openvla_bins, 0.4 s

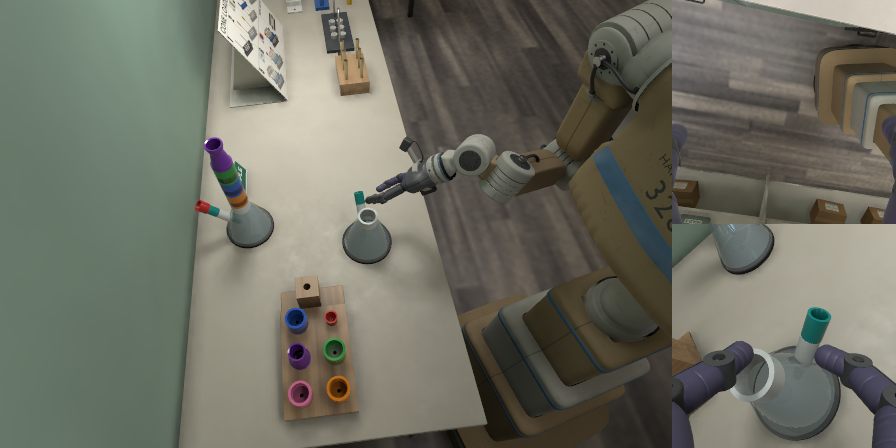R 93 -69 895, -72 26 65, 48 -49 73, 41, tips 0 -29 146, 0 29 146. L 394 419 144, 5 52 85, -34 -79 51, 126, tips 0 75 146, 0 -74 147. Base. Camera 888, -5 -52 -85

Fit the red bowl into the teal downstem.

115 180 85 153 100 85 83 128 128 128 128 128 128 128 129 128 128 128 128 255 128 128 128 128 128 128 128 128 128
